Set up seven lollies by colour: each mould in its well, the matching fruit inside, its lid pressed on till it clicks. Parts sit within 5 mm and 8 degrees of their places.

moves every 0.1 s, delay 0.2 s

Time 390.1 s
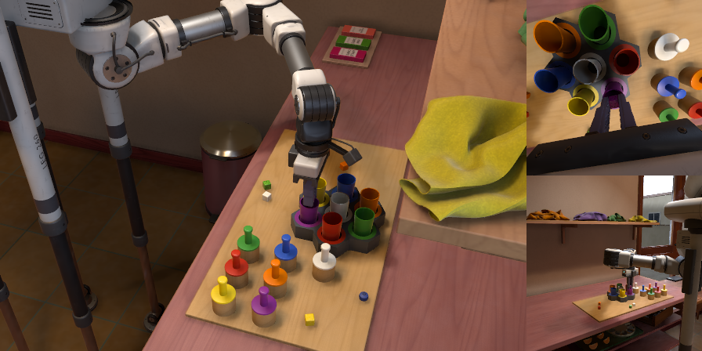C538 R521700480500600500468500405016e499632568

hold
hold
hold
hold
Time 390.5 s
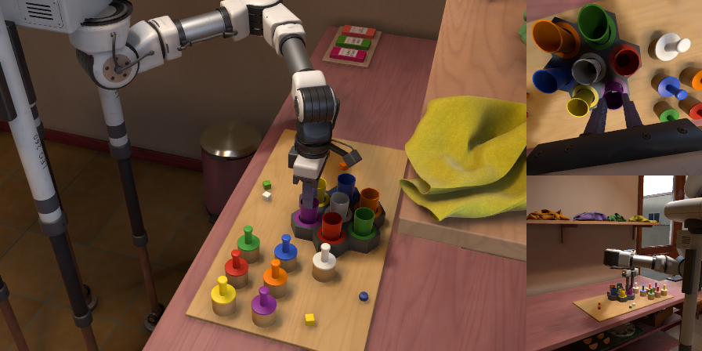C538 R521699480500600500468500405027e499632568

R498494503500502500500
R494489507500504500500
R485492517500507500500
R475502528500509500500
R469513535501510500500
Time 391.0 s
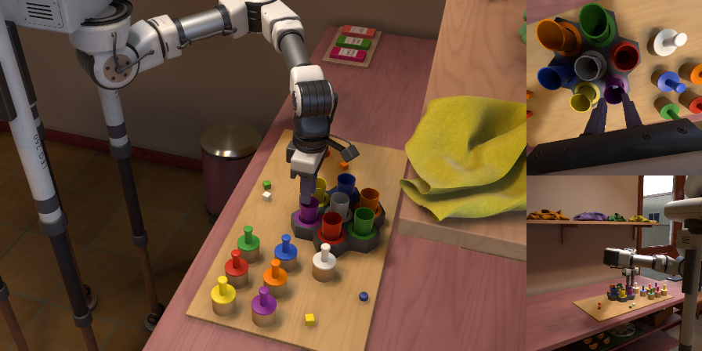C538 R518697484500600500463500407027e497631571

R467522538501511500500e475512537
R468527537500511500500
R471528533500510500500
R479524524500508500500
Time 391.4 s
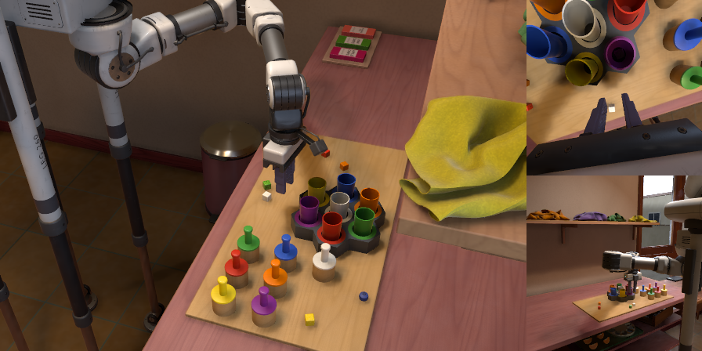C538 R504706500500600500447500415027e486635586

R487518514501506501500
R495510505
R499504502500501500500
hold
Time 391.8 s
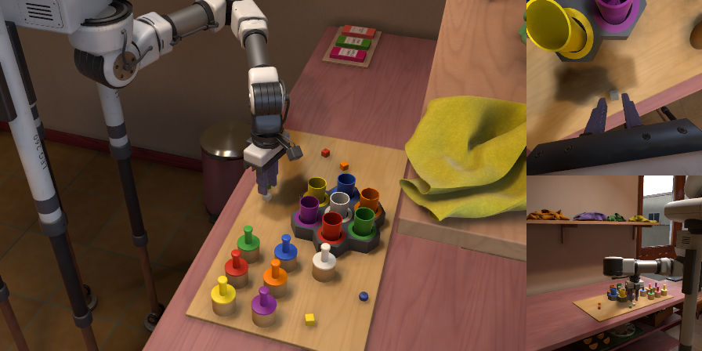C538 R499712505500600500442500419027e481637592

hold
hold
R500505500
R500511500501499500497
R500514500
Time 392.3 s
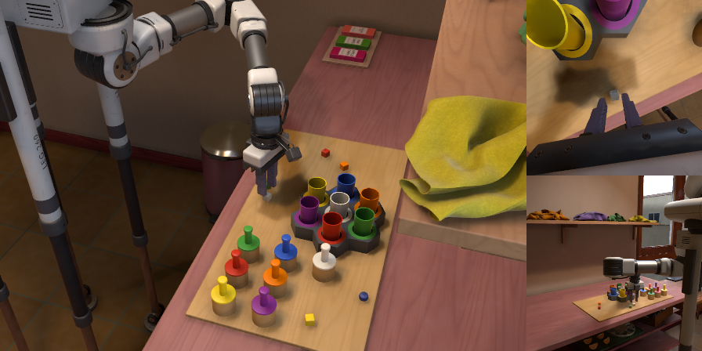C538 R499713506500600500441500419027e481638593

R500512500
R500509500
R500506500500500500497
hold
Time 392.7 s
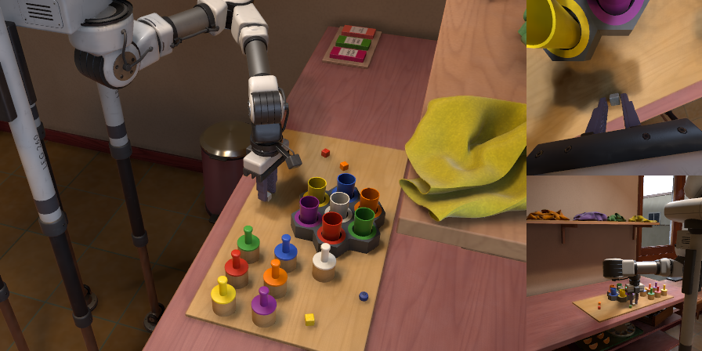C538 R499717506500600501442500418024e482640592

R500501500500500500497
hold
R500500500500500500497
hold
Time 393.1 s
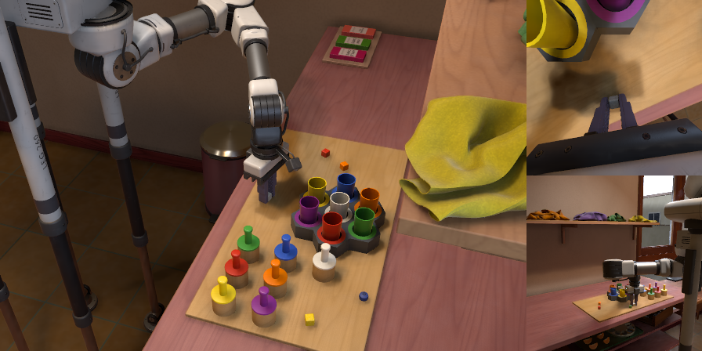C538 R499718506500600501442500418018e482640592

hold
R500491499500499500500
R502480498500497500500
R509466495499495500500
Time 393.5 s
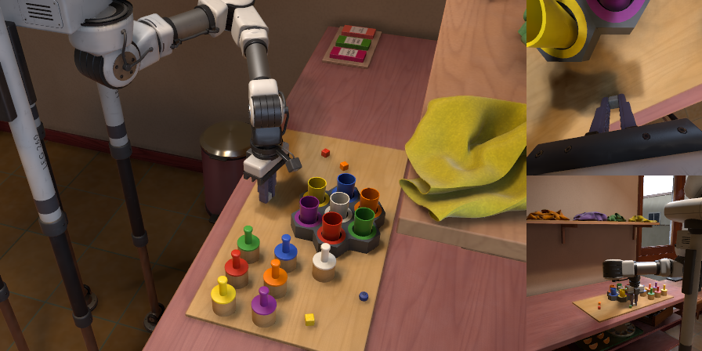C538 R499718505500600501442500418016e482640592

R517457490499493500500e506482492
R530458483500492500500e515484483
R540466477500492500500
R547477473500492500500
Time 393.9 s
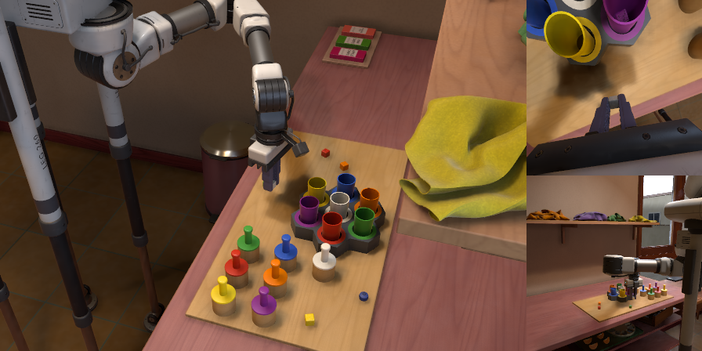C538 R504704503500600500449500414016e484633589

R550486472500492500500
R551492471500492500500
R548495473500492500500
R537499479500493500500
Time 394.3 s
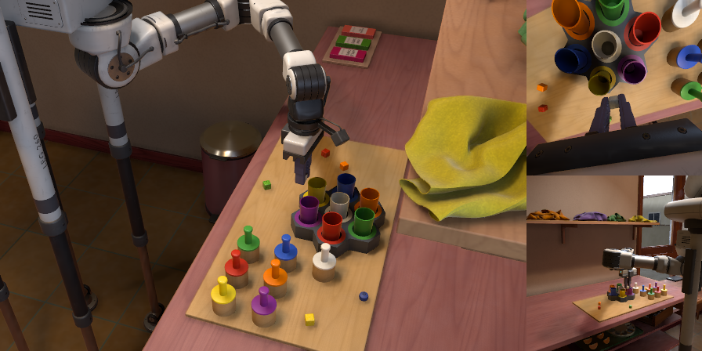C538 R524695492500600500459500409016e495630575

R525502487500495499500
R512503494
R504501498499499499500
hold
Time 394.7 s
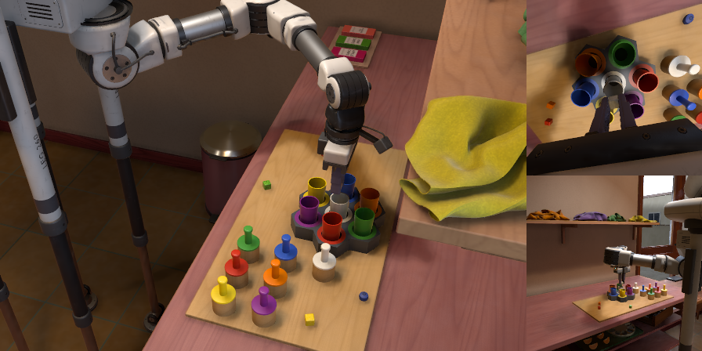C538 R537695484499600501467500406016e500631565

R500500501
hold
hold
hold
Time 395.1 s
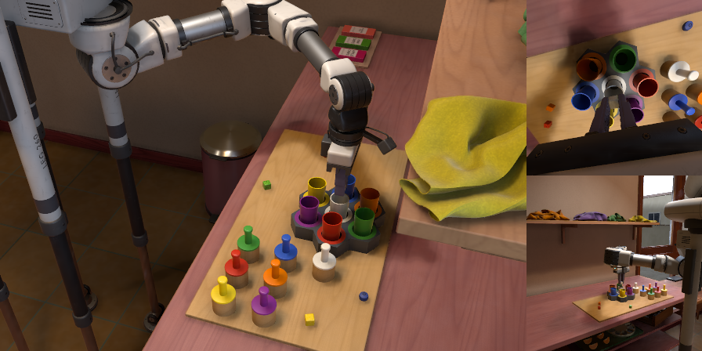C538 R538695484500600500468500405016e499631566

R500506500
R499511501
R499513501
R500510501501500500511
R500505500
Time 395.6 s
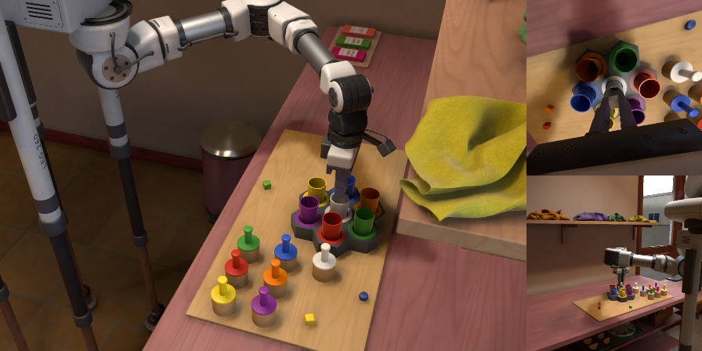C538 R537698484500600500467500405016e500633566

R500502500500500500500
hold
hold
hold
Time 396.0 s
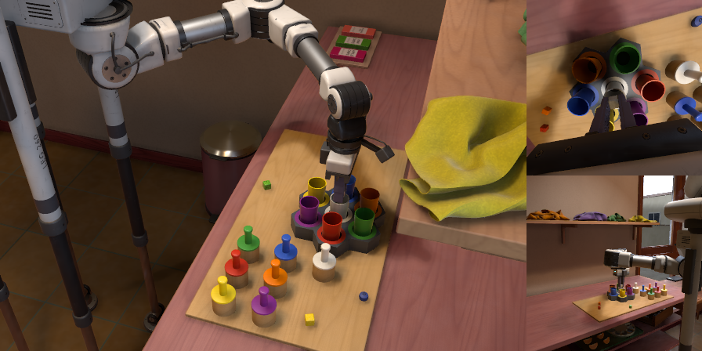C538 R537700484500600500467500405027e500633566

hold
hold
R500495502500497500500
R500490506500493500500
R500488517500487500500
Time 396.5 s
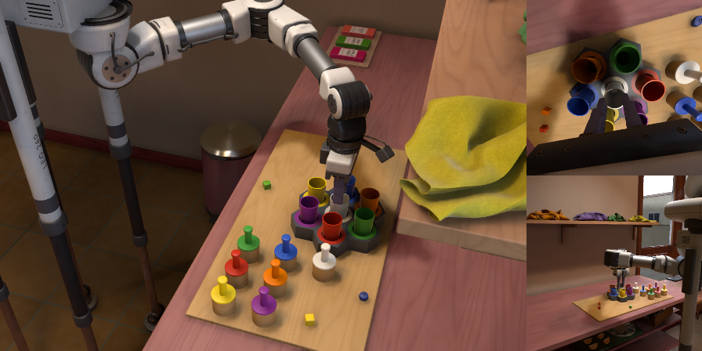C538 R537700484500600500468500405027e500633566

R500490529500483500500
R500495539500481500500
R499500545500481500500
R499504547500481500500
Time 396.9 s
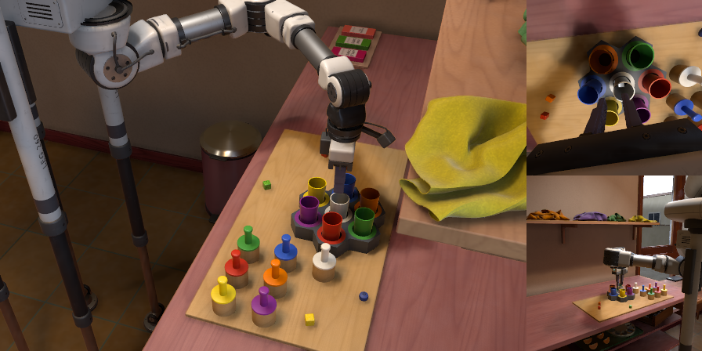C538 R537695492500600500487500401027e495630574

R499506547500481500500
R500508546500481500500
R500509546500481500500
R499510546500481500500
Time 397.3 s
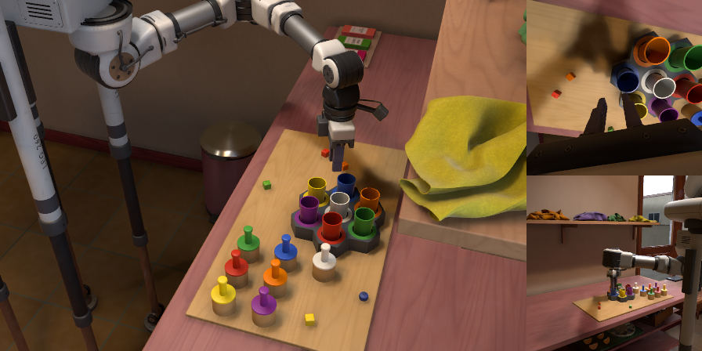C538 R537697514500600500517500401027e485630588

R499511546500481501500
R499513545500481501500e476510522
R500515544500481500500e476510520
R500519539500481500500
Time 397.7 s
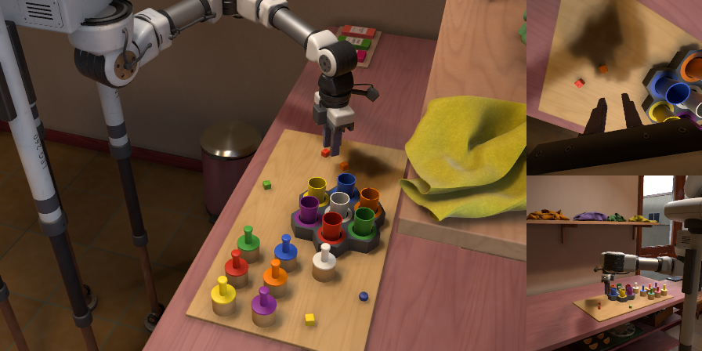C538 R537701530500600500540500408027e475633598

R500521533501482500500
R500518521501485500500
R500514510500489500500
R499508502500494500500
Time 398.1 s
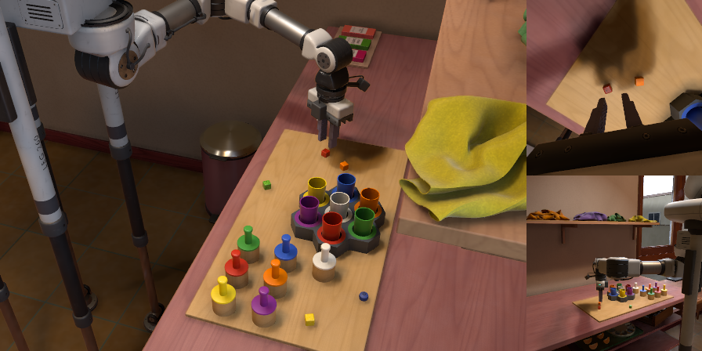C538 R537710546500600500564500423027e468636603

hold
R500500500
hold
hold
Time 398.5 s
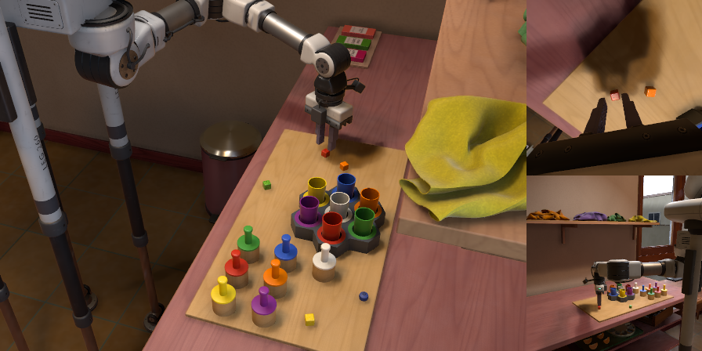C538 R537712547500600500568500427027e468637603

hold
R500505500
R500511499500499500497
R500514499
R500512500
R500509500
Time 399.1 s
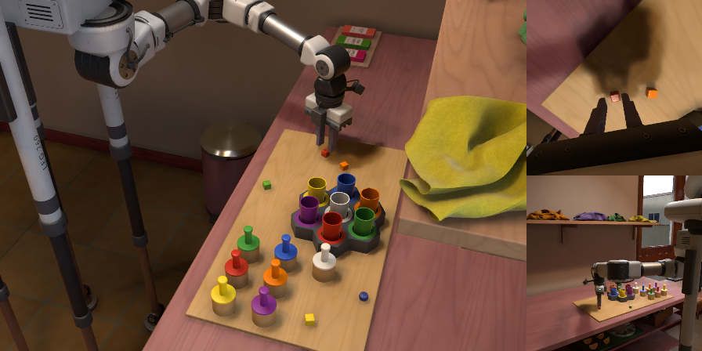C538 R537715546500600500569501428027e468639603

R500506500500500500497
hold
R500501500500500500497
hold
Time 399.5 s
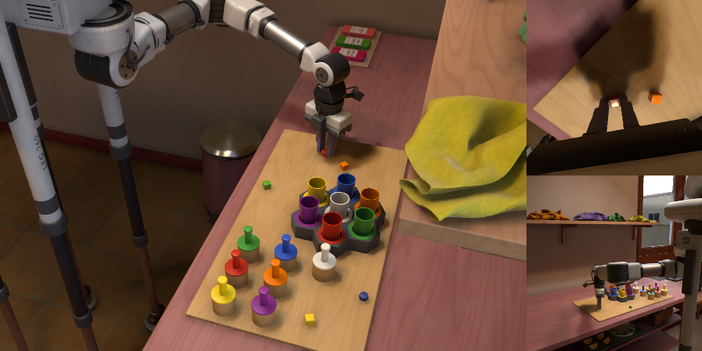C538 R537718546500600500569501428021e469640603

R500500500500500500497
hold
hold
R500493498500499500500
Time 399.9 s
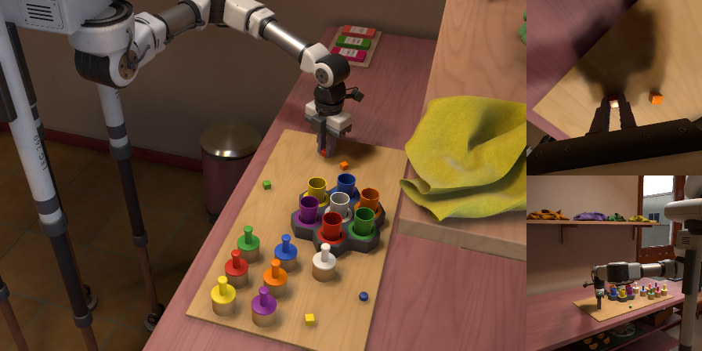C538 R537718546500600500569500428016e469640603

R500484494500497500500
R499475480500495500500
R498472466500493500500
R498473454500492500500
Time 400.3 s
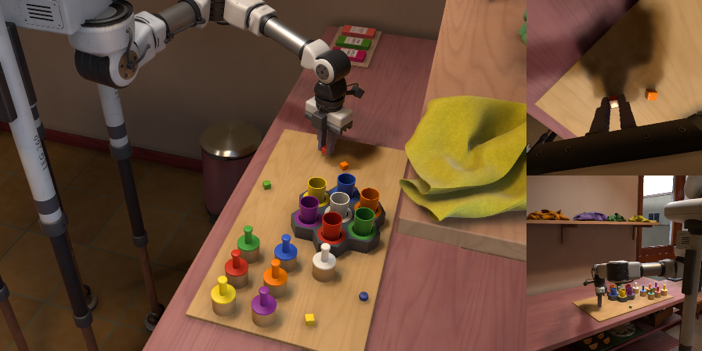C538 R537712543500600500572500430016e470637602

R498476449500491500500
R497479447500491500500
R497481446499491500500e527495474
R497483445499492500500
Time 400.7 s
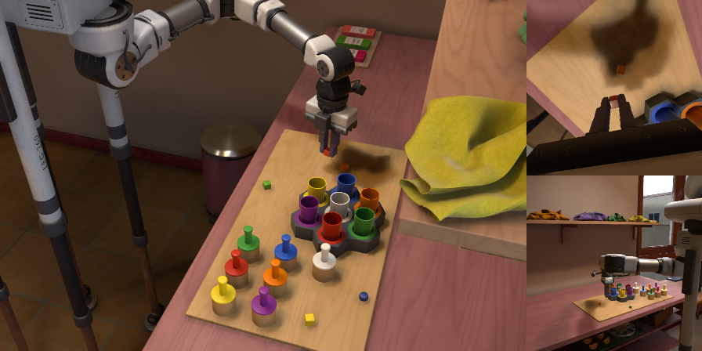C538 R535701521500600501581501441016e480632593

R497485445499492500500
R497486445500492500500
R497487444500491500500
R497488444500491500500
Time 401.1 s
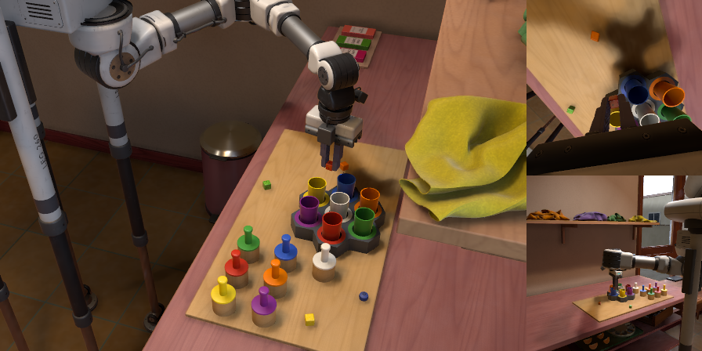C538 R534696501500600500586501450016e491629580

R496491444499492500500
R497495446499492500500
R497500451500492500500
R498506465500493500500
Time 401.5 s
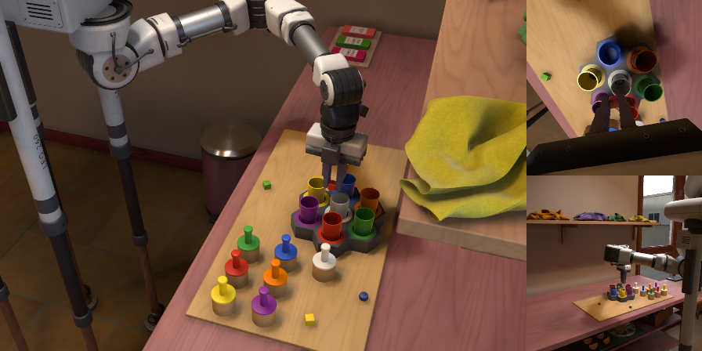C538 R533692478500600500592501460016e501627562

R499510480500495500500
R500508493
R500503498499499499500
hold
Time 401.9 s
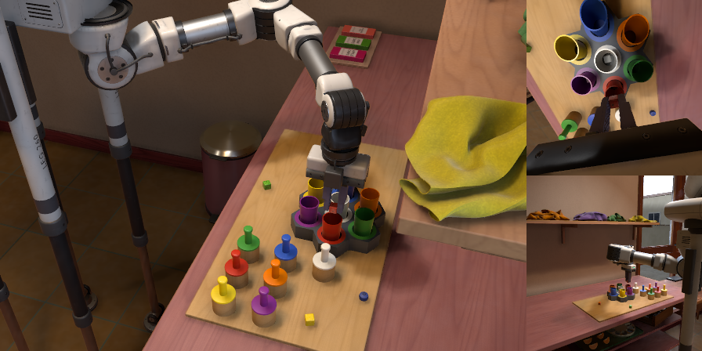C538 R532695468499600501595501468016e504628553

hold
hold
R500506500
R500511501
R500513501
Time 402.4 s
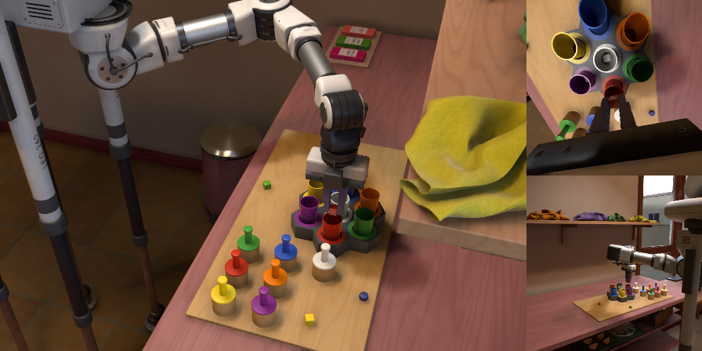C538 R532695468500600500595500468016e504629554

R500511501500500500512
R500506500
hold
hold
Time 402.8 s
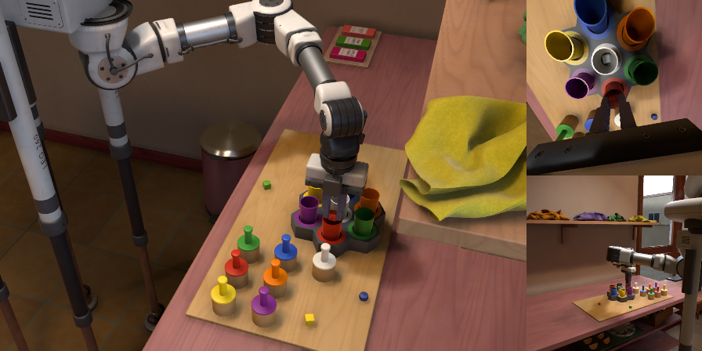C538 R532700468500600500595500468016e504631554

hold
hold
R500496498500503500500
R499492495500507500500
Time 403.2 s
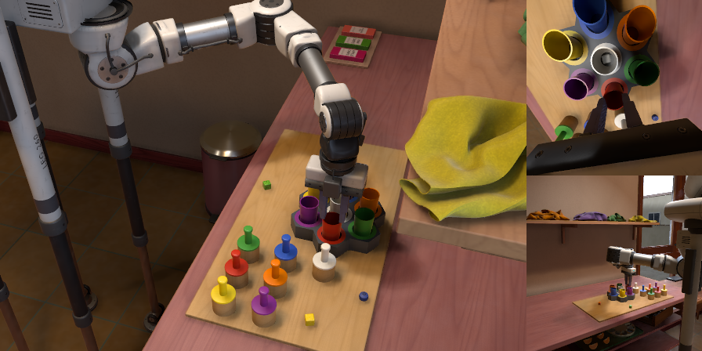C538 R532700468500600500595500468028e504631554

R496489487500513500500
R493490477500517500500
R490493467501519500500
R489496462501520500500
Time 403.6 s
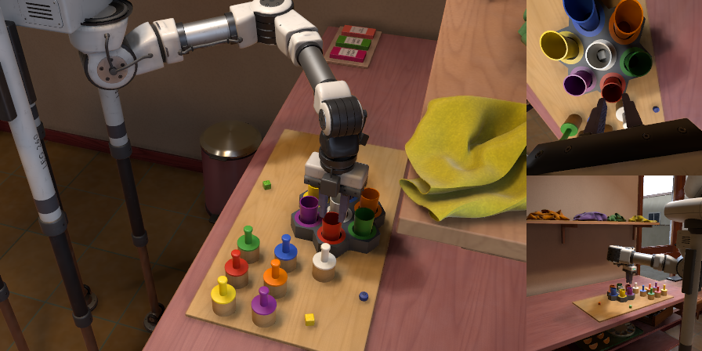C538 R531696463500600500588500453028e505630550

R488499460500520500500
R488502459500520500500
R488504459500520500500
R488505459500520500500
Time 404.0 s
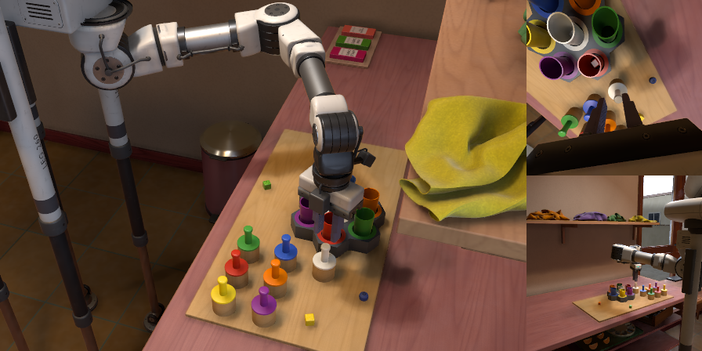C538 R526695447500600501571500430028e508630535

R488508461499520500500
R489511462499520500500
R490517464500520500500
R490522466500520500500
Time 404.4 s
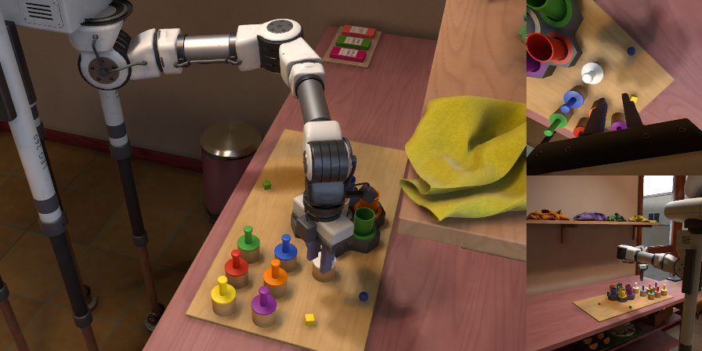C538 R521698431500600500549500413028e508633520

R492525474500520500500
R495526484500519500500
R499521493500516499500
R500514497499512500500
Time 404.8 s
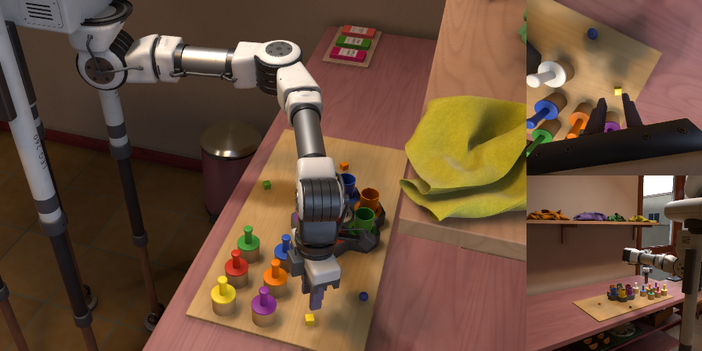C538 R518708420500600501522501402028e506638509

R500506499
R500502500500502500500
hold
hold
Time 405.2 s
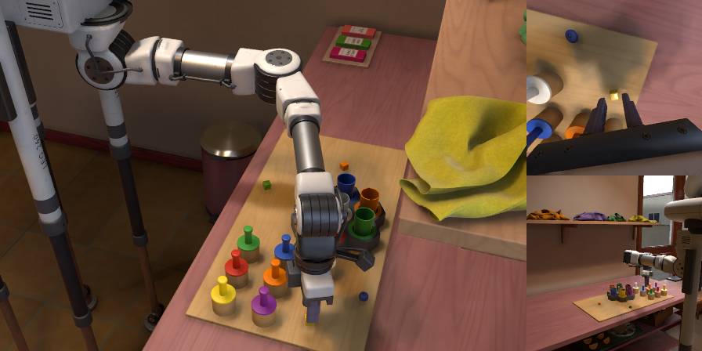C538 R518712419500600500511500401028e506641508

hold
R500506500500502500500
R500512500500503500497
R500514500
R500512500500501500500
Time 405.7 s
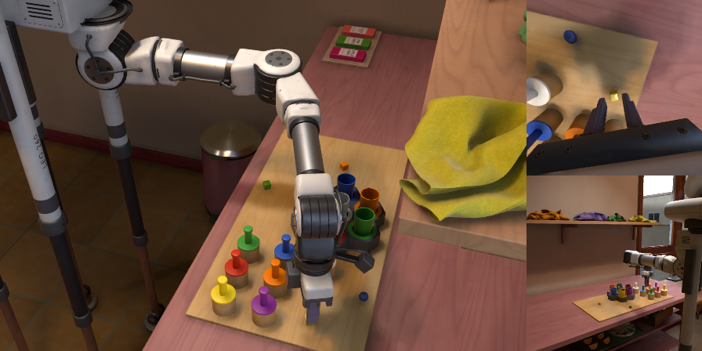C538 R518714419500600501509501400028e506642508

R500508500
R500506500500500500497
hold
R500501500500500500497
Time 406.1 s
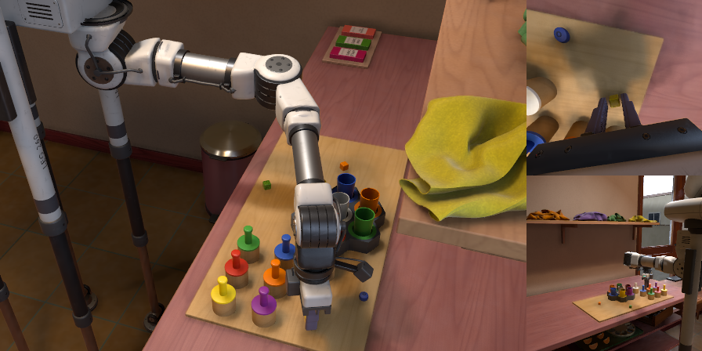C538 R518718419500600501508501400022e506644508

hold
R500500500500500500497
hold
hold
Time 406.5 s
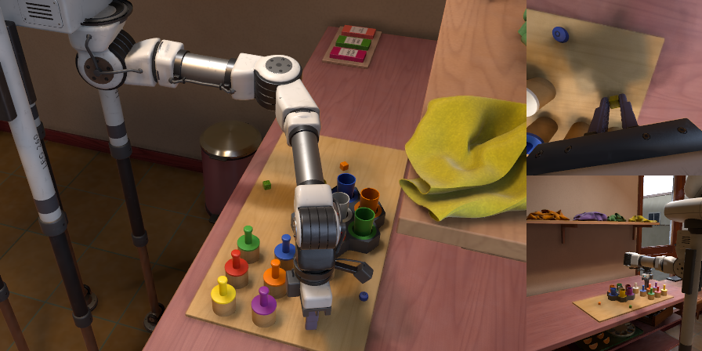C538 R518718419500600501508501400016e506644507

R500492500500501500500
R500482502500503500500
R501468510500505500500
R502460521500506500500e504481525
R504460534500507500500e505483537
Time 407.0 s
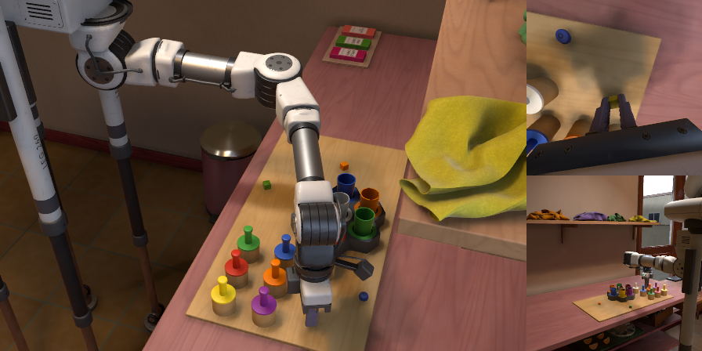C538 R518714420500600501505501400016e507640509

R505467544500507500500e504484546
R507475551500507500500
R506484555500507500500
R506489556500507500500
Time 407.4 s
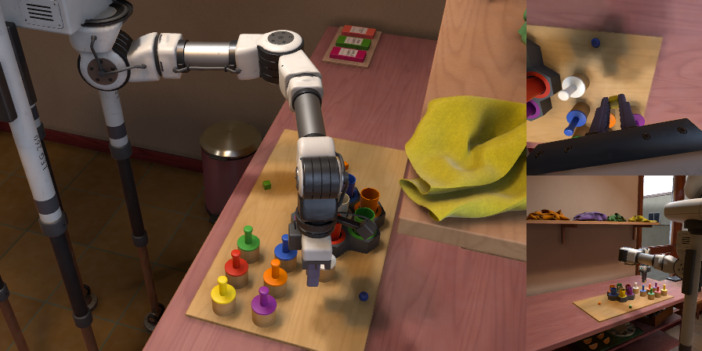C538 R520698438500600500494500400016e508633527

R506493557501507500500
R506496558501507501500
R507498558501507501500
R507499558500507500500
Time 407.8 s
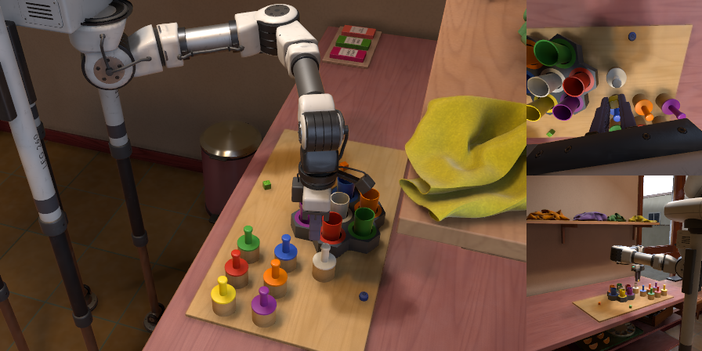C538 R522694458501600500485500401016e505631550

R507499557500507500500
R506499556501507500500
R506501553501507500500
R505502540501506500500
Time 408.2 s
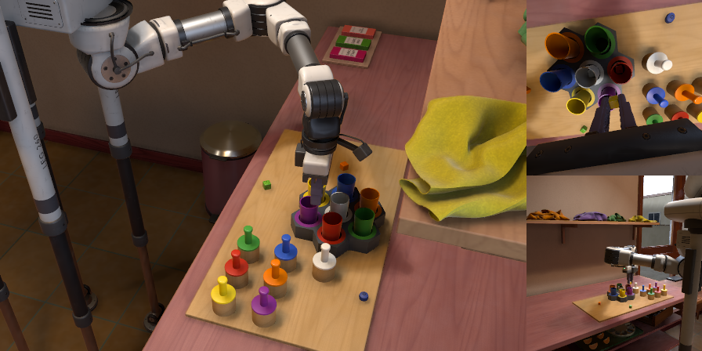C538 R525694484500600500474500403016e497630570

R503503526500504500500
R501503512
hold
hold
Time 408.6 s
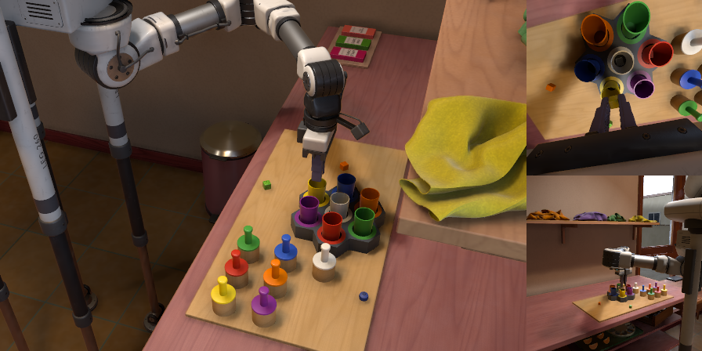C538 R527694496500600500468500405016e491631580

hold
hold
R500506500
R499511500
R499513500
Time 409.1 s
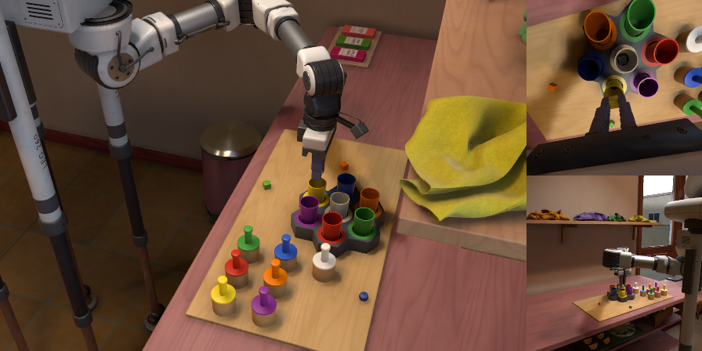C538 R527695496500600500468500405016e491631580

R500510500500501500511
R500506500
R500502500500500500500
hold
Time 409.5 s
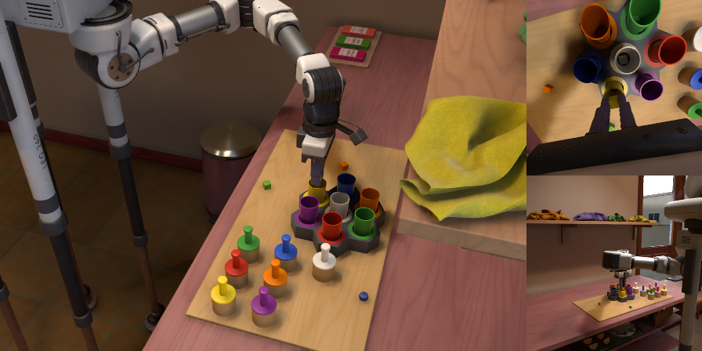C538 R526699497500600500468500405016e492633580

hold
hold
hold
hold
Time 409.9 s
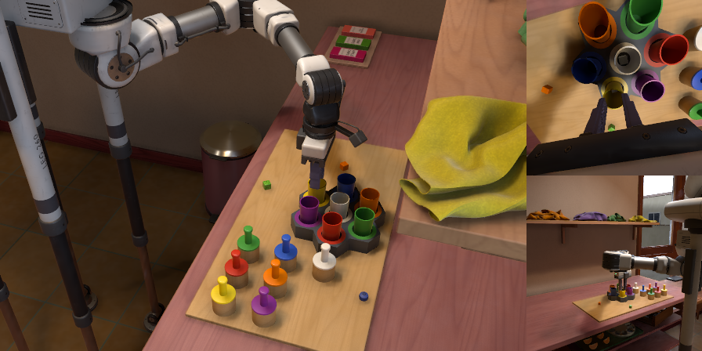C538 R526700497500600500468500405027e492633580

R499494501500497500500
R496489502500493500500
R487489508500488500500
R478494516500485500500
R470502523500482500500
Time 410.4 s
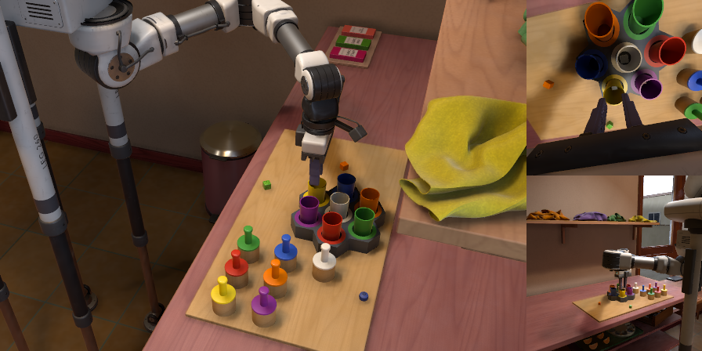C538 R523696499500600500480500402027e490631581

R465511525500482500500e476504527
R464518526500482500500e474508527
R465521525500482501500e473509527
R469524523500482501500e476511522
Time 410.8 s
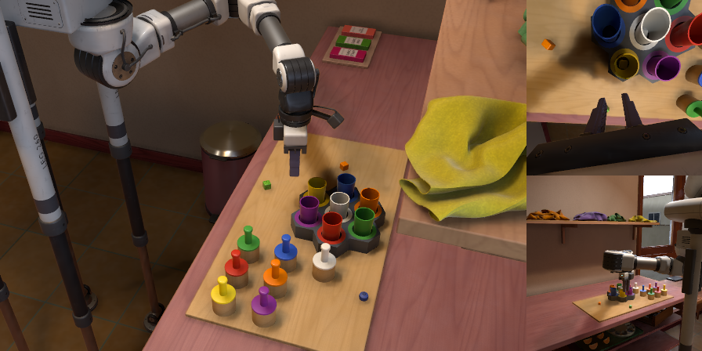C538 R509701509501600500505500400027e481632592

R474526518500482500500
R484523512500485500500
R492517506500489500500
R498508502
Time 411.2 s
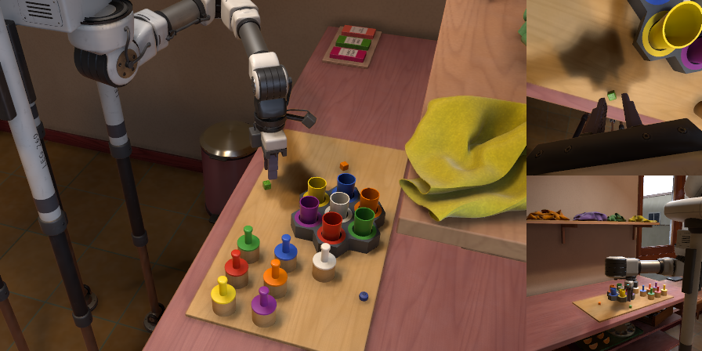C538 R500710515500600500526500404027e472636600

R499503500
hold
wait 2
R500505500500499500500
R500511499500499500497
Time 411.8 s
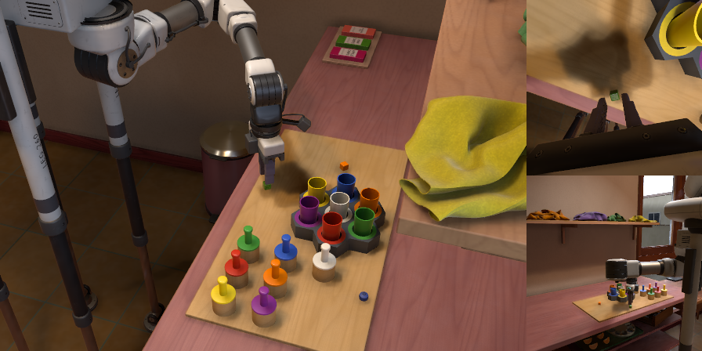C538 R499712516500600500531500405027e472638600

R500514499
R500512500
R500509500
R500506500
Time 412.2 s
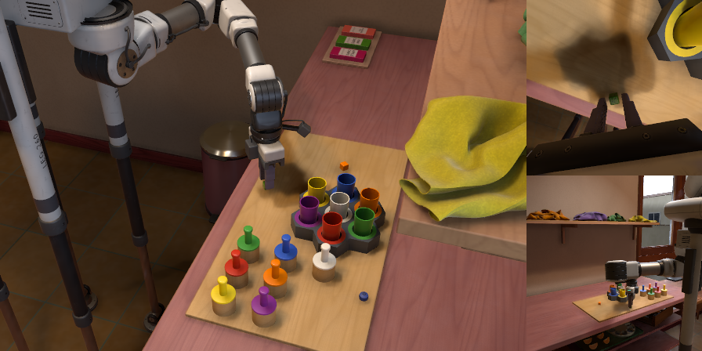C538 R499716515500600500531500405026e472640600

R500503500500500500497
hold
R500500500500500500497
hold
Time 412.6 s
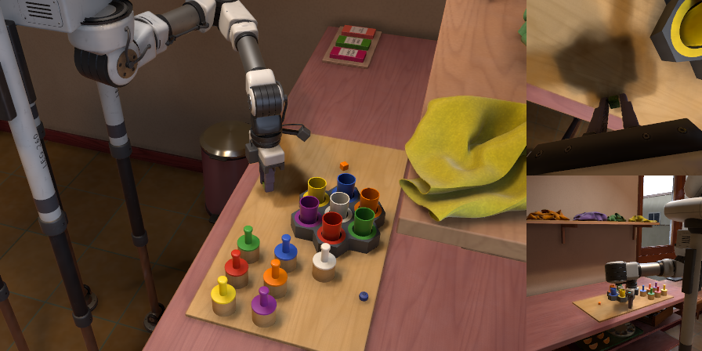C538 R499718515500600500531500405018e472641600

R500500500500500500497
hold
R500498500
R500492500500502500500
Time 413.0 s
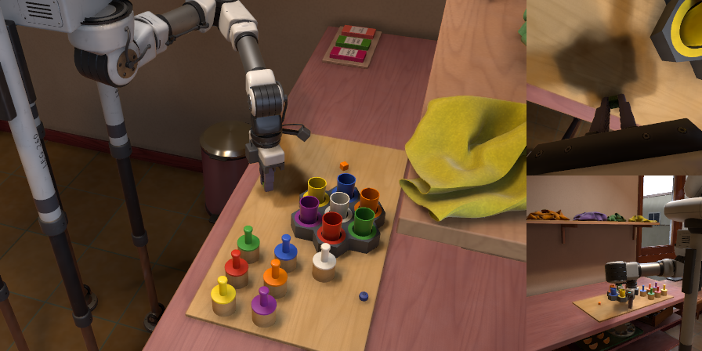C538 R499718515500600500531500405016e472641600

R502483498500505500500
R508470492500508500500
R516461485500511501500
R526461476500513501500e524484478
